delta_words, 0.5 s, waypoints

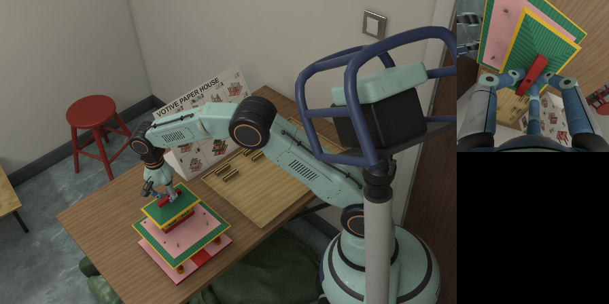R -305 1146 1007, 6 100 0, -65 4 76, 15, tips 0 -23 146, 8 8 144, -8 9 144. Base. Camera 1376, -7 69 72, 100 10 0

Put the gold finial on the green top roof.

R right 0 open 27t500493500i516506503m483506503 B500500500
